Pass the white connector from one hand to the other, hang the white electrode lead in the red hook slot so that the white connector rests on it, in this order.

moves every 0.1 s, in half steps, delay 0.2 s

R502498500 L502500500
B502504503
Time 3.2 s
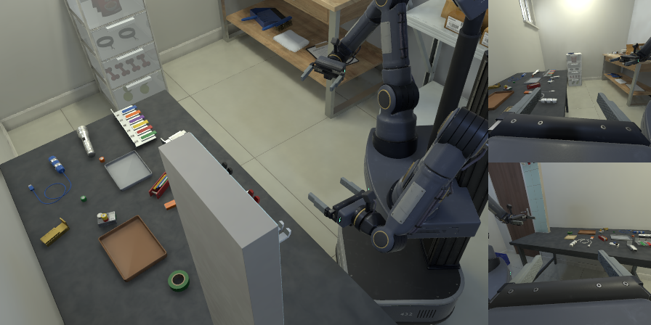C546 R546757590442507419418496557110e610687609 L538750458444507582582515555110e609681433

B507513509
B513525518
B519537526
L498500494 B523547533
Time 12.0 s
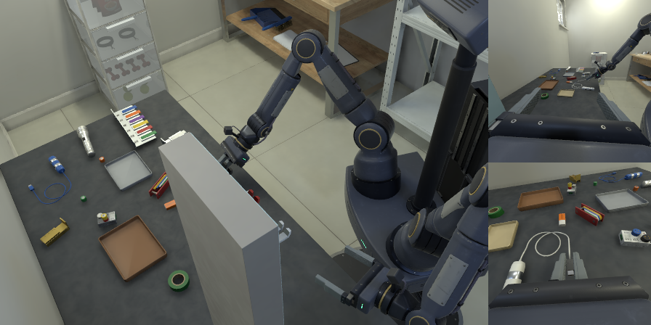C546 R450791519427558464456500590013e536695555 L533739391427507568568515572110e608672384

R500458500e498460501 L502460501e499460498
R502456501e500458500 L502458499e501458498
R502452501e500456500 L502454501e500458500
R502456499e498460499 L502458501e499458498
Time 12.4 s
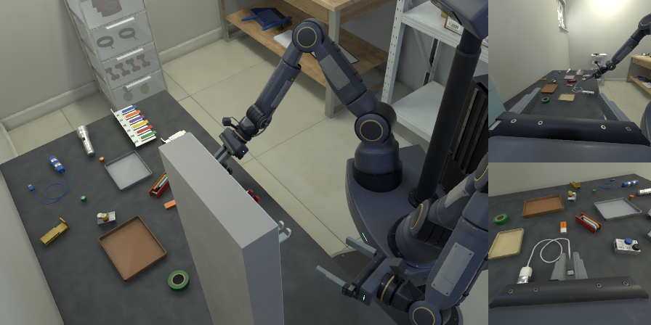C546 R450782519427558464456500590013e536686555 L533729391427507567568515572110e608663384

R502456499e498458499 L502456501e498458499
R502458501e498460499 L502458501e500458500
R500456500e498460499 L502458501e501458498
R502456501e498460501 L502458501e499458498
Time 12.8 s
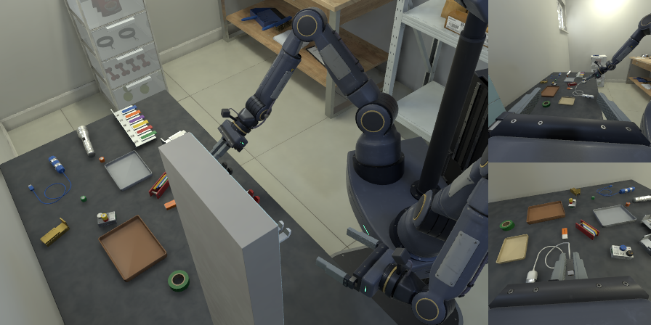C546 R450772519427558464456500590013e536676555 L533720391427507568568515572110e608654384

R502456501e500458500 L502456501e500458500
R502456501e500458500 L502456501e500458500
R502456501e498460499 L504458499e500458500
R502458501e498460499 L502458501e499458498
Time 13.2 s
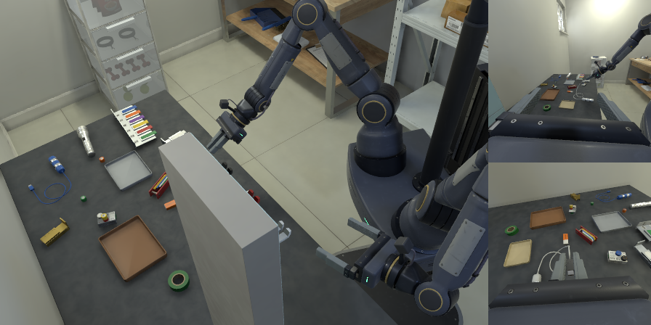C546 R450763519427558464456500590013e537667555 L533711391427507568568515572110e608645384

R502456501e498458499 L502456501e498458499
R502456501e498458499 L502458499e499458498
R502462501e496462501 L502462501e498460493
R502472499e489470501 L502472501e495466488
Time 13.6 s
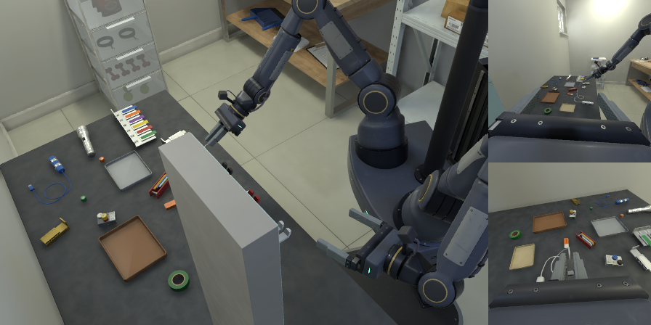C546 R450754519427558464456500590013e536658555 L533702391427507568568515572110e608636384

R502484501e492482500 L502484501e496478493
R502494501
hold
hold
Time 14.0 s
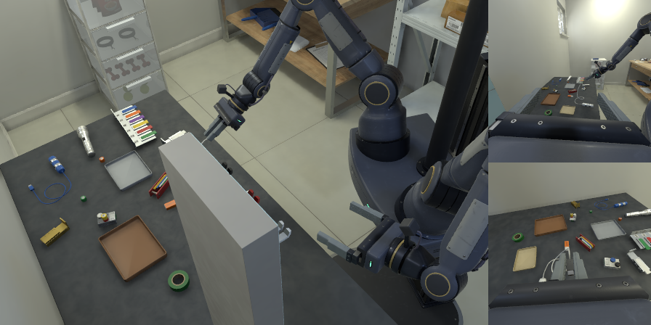C546 R450750519427558464456500590013e535652555 L533698391427507567568515572110e607629383

hold
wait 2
R505496489495502494500 L498500506498500501500
R509496476491504489500 L493504510494502500494
R513494462484506483500 L487506517490502499500
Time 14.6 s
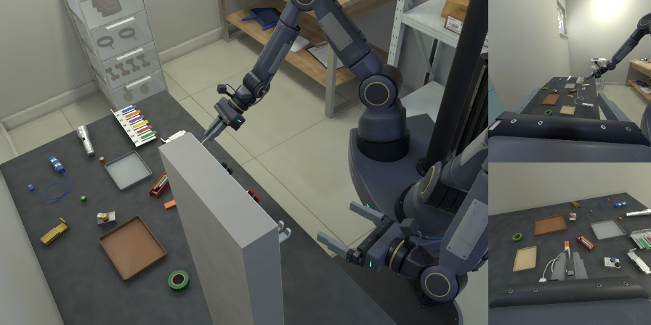C546 R450750519427558464456500590013e535652555 L533698391427507568568515572110e607629383

R516492453476508481500 L482508520488502499490
R519490449473508480500 L479510523485502500500
R520490445471508479500 L476514526484502499494
R519490443471508479500 L475516530481502501500
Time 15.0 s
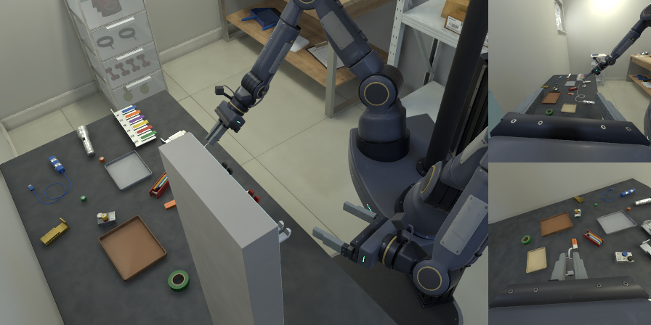C546 R452749513431561461459512591013e536652556 L530699393427511568568518571100e607629383

R519490443471510479500 L472516531481504501495
R519490443471512477500 L470516533479504500500
R519490443474512476500 L470516531480502498494
R520490445476512474500 L472514531480502498500
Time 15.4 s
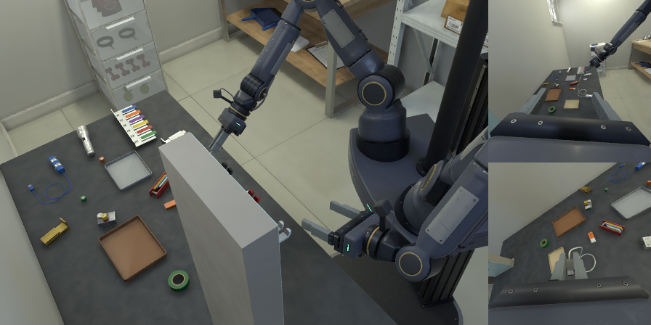C546 R456747500439562451471540587013e537656562 L523703400429520567570528565089e607629384

R520492445479512473500 L472514531479504500495
R520492445479512471500 L470516531479504500500
R518490445481512472500 L469516528481502501495
R519490447482512470500e482506489 L471514529481502501500
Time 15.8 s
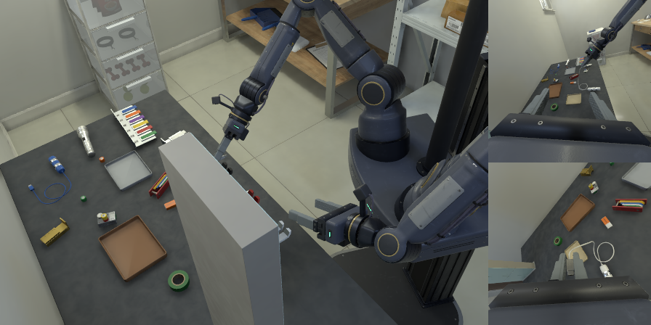C546 R460746488446564445488559580013e535660564 L517706407431531565572537559078e606629383

R521492443482512468500e479510488 L473514530480502498494
R522492444483510466500e476518491 L470516531480504498500
R520490445483510466500e476520491 L470516531481504501495
R520490445483510464500e476522491 L471516529481502501500
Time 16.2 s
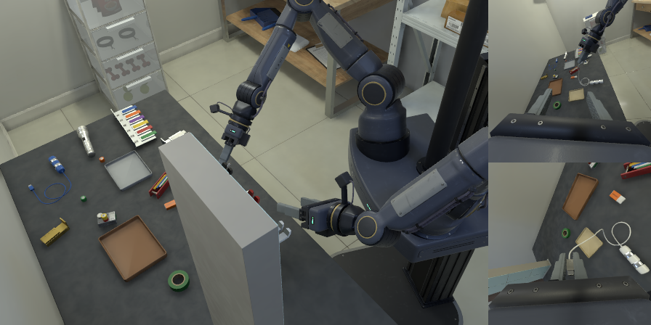C546 R463744477456567441510569571013e531663563 L510710413432540562573545551067e604630381

R522490446483508466500 L471514529479502500494
R522488446483508466500 L470514531479504500500
R520488445483508466500 L470516531482504499494
R521490443482508468500 L468518530484502499500
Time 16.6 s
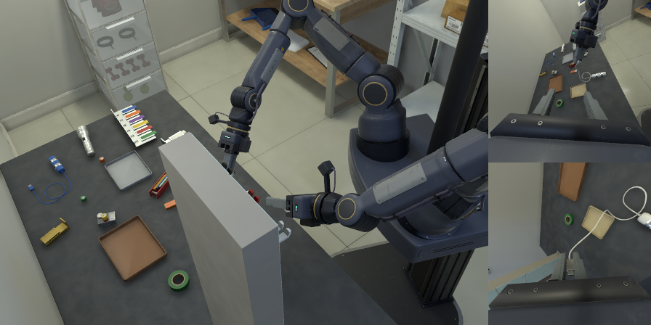C546 R467743465469570435533572561013e526667561 L503714420434549557575551542056e598631379

R520490445480508467500e471542494 L466520530485502500496
R521488443480510467500e470550495 L466522530487502501500
R518488447480510469500e472552496 L469524528492500500496
R519486447481510472500e476544491 L471526527496500501500
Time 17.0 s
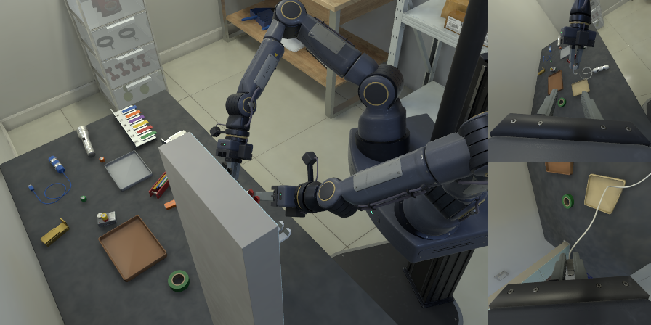C546 R471741455480567429552569551013e520673558 L496717426436556552576555534046e589633376

R515488454482510476500e480538490 L472526523498500501496e448542462
R513490464487508482500e486528492 L475524522498500499500e449564439
R509492478491506489500 L479522521498500499497e450600406
R506496485495504494500 L479518515e455608410
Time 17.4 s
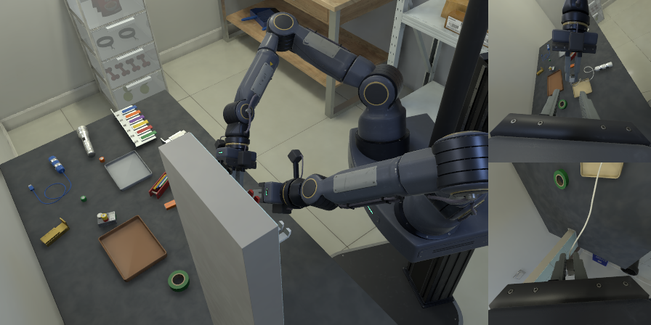C546 R474738444489560421570561537013e515682556 L489723432436559550576557531038e578640370

L478512510e463578450
R504498501498500499500 L486508513501500502500e471538483
L490508514e477524493
R502498501 L495504509e486514498
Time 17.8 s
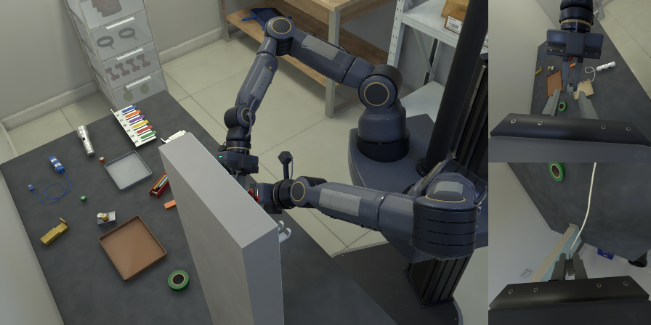C546 R475738439490556418576558531013e514684555 L483728436436559549576557530035e569658355

L499502504e494506500
Le498500501
hold
hold
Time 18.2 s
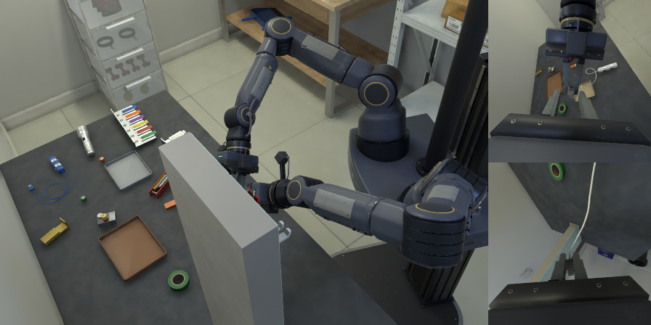C546 R476738439491556418576558530013e514685556 L482730437436559549576557531035e566662354

hold
hold
L506498502
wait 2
L500500500500500500495
L494506507
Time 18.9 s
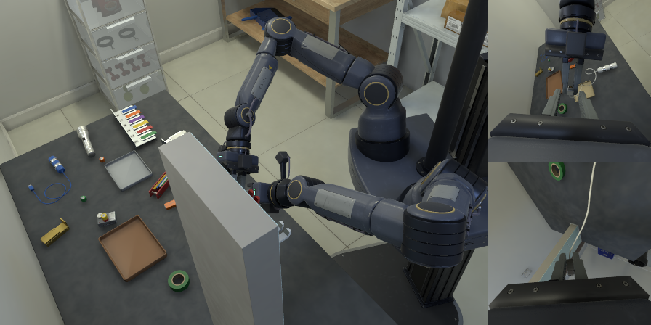C546 R476738439490556418576558530013e514685556 L482730438436559549576557531035e566661354

L487514515500500500491
L485518516
L487514515
L493506508
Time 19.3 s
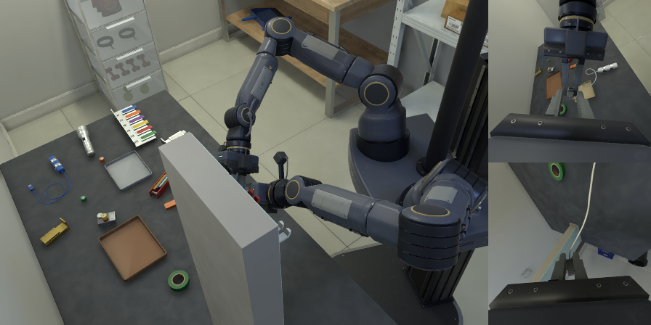C546 R476738439490556418576558530013e514685556 L480731439436559549576557530026e563664354

L501500504
hold
L502500501500500500484
hold
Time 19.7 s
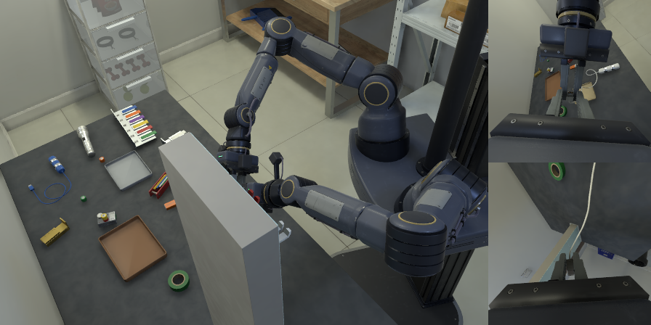C546 R476738439490556418576558530013e514684556 L478733441436559549576557530026e560667354

hold
hold
hold
hold
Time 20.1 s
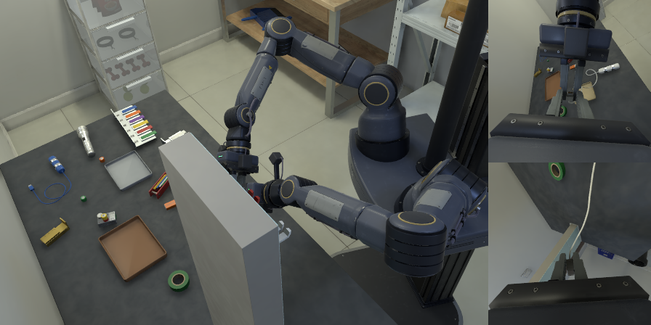C546 R476738439490556418576558530013e514685556 L478733441436559549576557530026e560667354

hold
L502498501500500500496
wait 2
R502498501502500501521
hold
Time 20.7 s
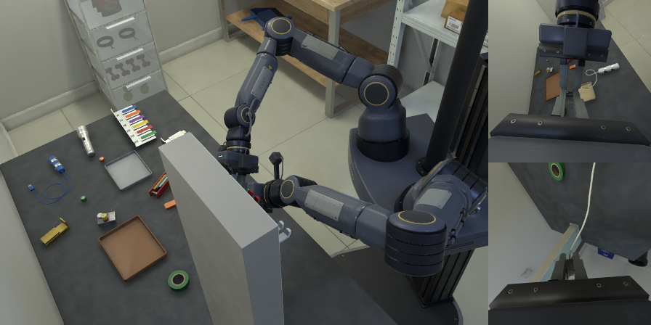C546 R475738439490556418576558530013e514685556 L478733441436559550576557530013e560667355

R502498501500500500500
hold
hold
hold
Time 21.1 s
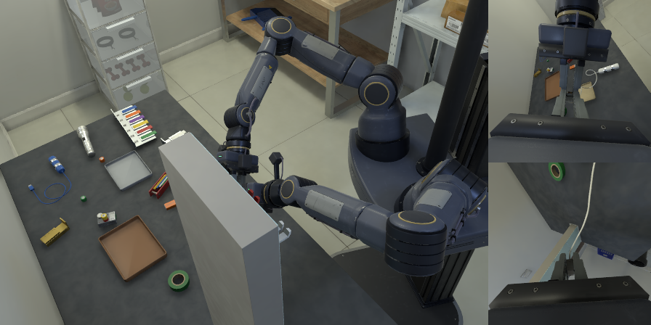C546 R475737439491556418576557531014e514684555 L478733441436559550576557530013e560667355

R503496503
R505486518
R508474538500500500505e522500533
R509460563501498502500e537498552
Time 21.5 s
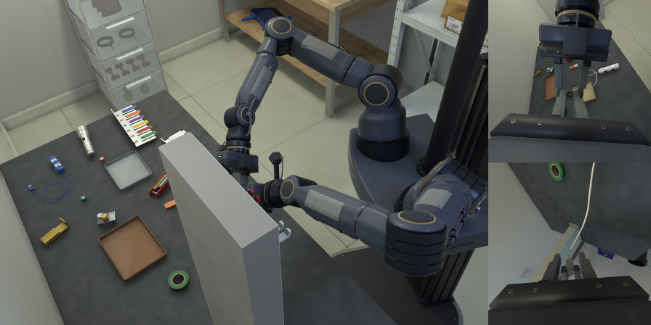C546 R476737439491556418576557531034e514684556 L478733441436559549576557530013e560667355

R511452578503498505507 L504496501
R513462585507494512500 L503486505504494499500
R513478583512488522500 L501472511509486498500
R512494572517486528500 L501458519509484498500e493506502
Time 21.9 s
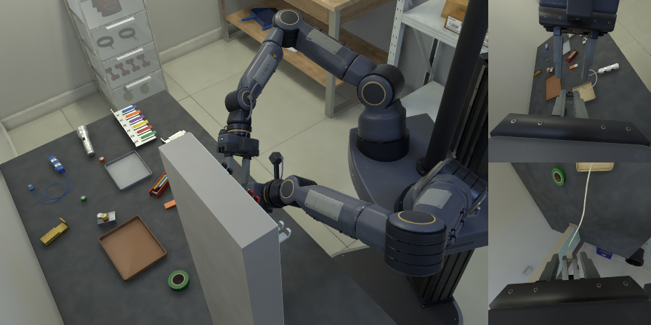C546 R477731449490557418575558531041e522682566 L478733441436559550576557530013e560667355

R511502564518486530503 L500446527509484498500e495490509
R510508557516484530500 L501436532511486497500e496478520
R510508559518484530500 L502426538516486496500e498472522
R510506559518486530500 L503422540518488495500e500472521
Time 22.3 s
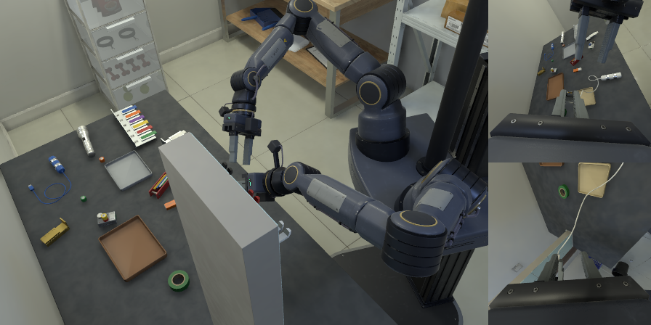C546 R479728467486563424560567544044e532679574 L478725445432557546573554541013e559667355

R510506557518486530503 L505422541520492495500e500474521
R510506559518486530500 L504422545520492495500e496478522
R511506557516486530500 L502424551520492495500
R511506557516486530500 L501422561524486497500
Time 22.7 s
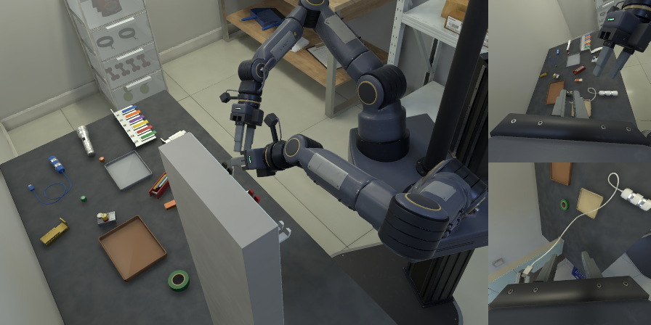C546 R481729479479569430538571559047e542677580 L478710453430554547571545554013e559661360

R508504559518484530503 L501420567528478498500
R508504559518484530500 L500420571530472496500
R508504559518486530500 L500418571532470497500e463482562
R509504557516486530500 L501408569530470498500e468480568
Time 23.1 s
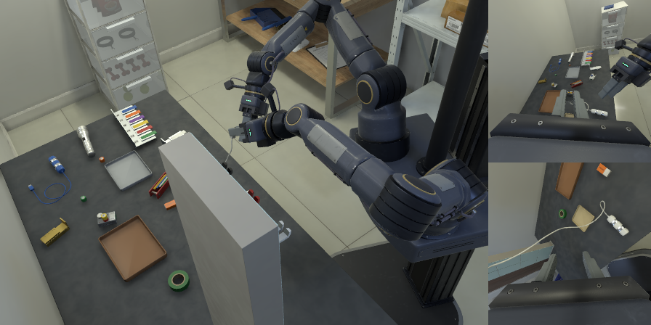C546 R482731492471572437516569571050e552676586 L478694466427548548566532568013e556656367

R511504557518486530500 L501392567530470498500e475472578
R511504557516486530500 L504388559525472499500e486470577
R509504555516486530504 L504386549521476500500
R509504557518486530500 L502384542519480499500
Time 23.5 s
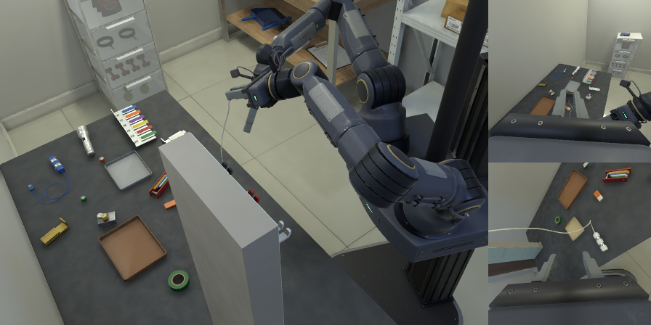C546 R484732504461572442493560580050e564678591 L477674481418540541549514586013e550651382

R509502555518486530505 L502382536516482501500
R509502555518486530500 L501382532515480500500
R509502557518486530500 L503384532513480499500
R511502557518486530500 L502386528511480497500
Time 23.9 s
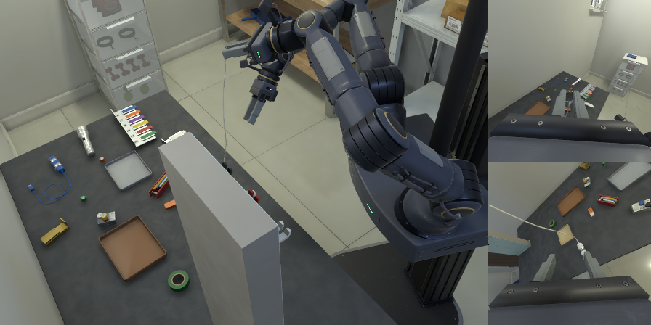C546 R485733517451569447472546584055e576684595 L477650491413536533535501594013e549645397

R511502555516486530503 L504394516509480498500
R509502555516486532500 L508420486507482498500
R509502555516486530500 L513454456504484499500
R509500548517486528500 L511478434502484499500e510492480
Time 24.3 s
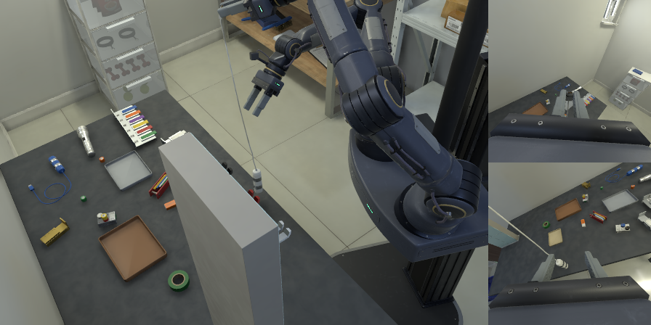C546 R487734527443565449457529586058e589695597 L477630496410536524523494597013e551641416

R508500544516488525500 L512486429501486496500
R506500535511490520500 L512492429499488496500
R505500524509494513500 L514492429497488495500
L514492423497486495500
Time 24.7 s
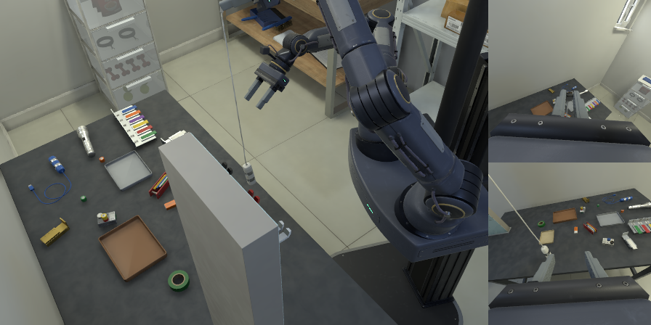C546 R488734540434556450443506582058e600708597 L479621486408537513510491599013e554639414

R504498501501500502500 L514492415498484493500
R502498499 L519492393498482493500
L522492373498480493500
L526492362498480493500
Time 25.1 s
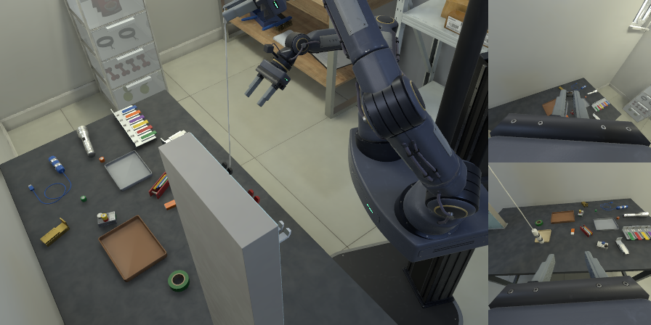C546 R489735543432554450441500581058e602712596 L482619470409541503500492600013e559636405

L526492360498478493500e551494433
L527492358498478493500
L524492359498478491500
L525492357498478491500
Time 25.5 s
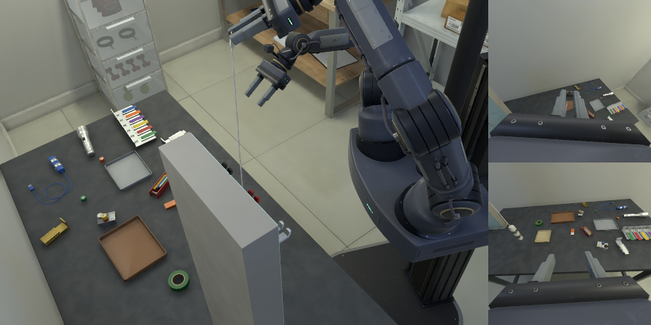C546 R489734543432554450441500581058e602713596 L486618442411545489485494599013e569634390

L526492360498478493500
L526492360497478495500
L526492360500478494500e557498475
L524492367500480494500e547500482
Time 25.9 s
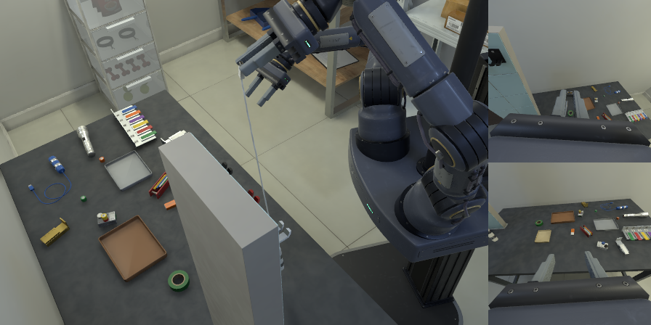C546 R489735543432554450441500581058e602713596 L491616412417550475470496595013e583633380

L522496379500482494500e541498489
L521496392499482496500e533498495
L519496406499484498500e524500497
L516498417499488498500e518502497
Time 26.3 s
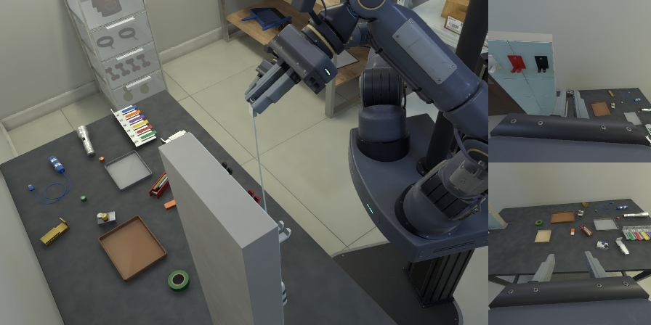C546 R489735543432554450441500581058e602713596 L495615388423553465458498591013e594632376

L515498425499490498500e511500497
L514498429501490498500e509500496
L514498431501490498500
L513500439501490498500
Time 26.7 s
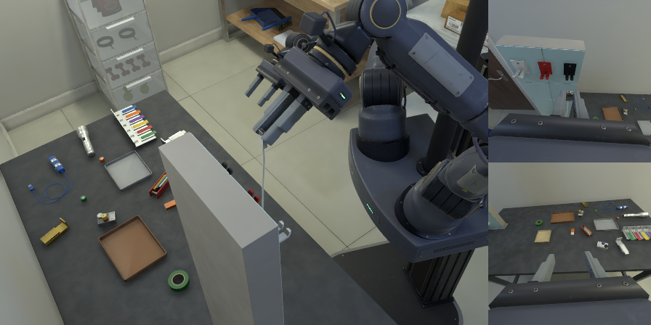C546 R489734543432554450441500581058e602713596 L498615369428555457449499586013e598633376

L510500451500492500500
L509500463
L507498475500498500500
hold
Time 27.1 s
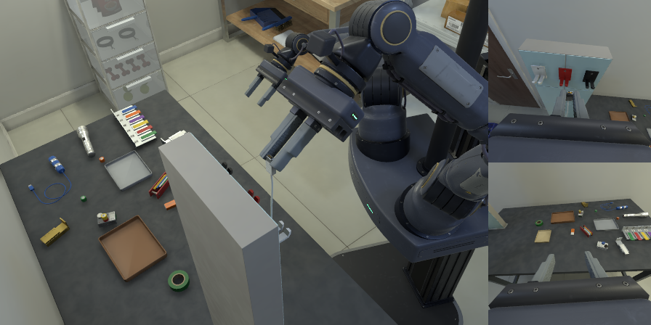C546 R489734543432554450441500581058e602713596 L500615354432556452442500582013e599633375

hold
L502500499
hold
hold
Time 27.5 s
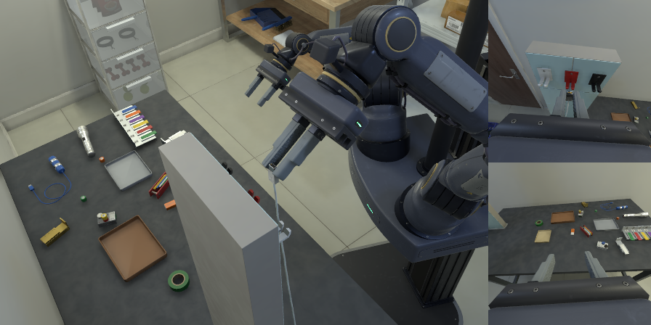C546 R489734543432554450441500581058e602713596 L501615351433556452442500581013e600633374

hold
hold
hold
hold
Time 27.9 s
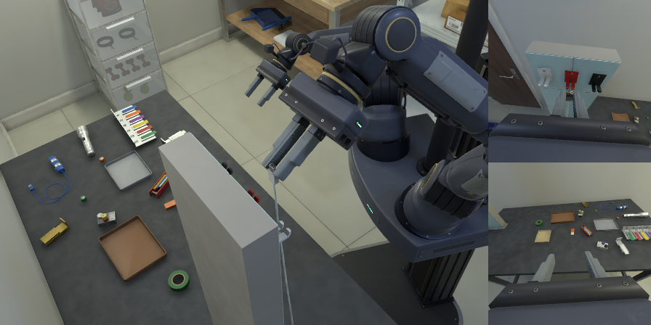C546 R489734543432554451441500581058e602713596 L501615351433556452442500581013e600633374

hold
hold
hold
hold
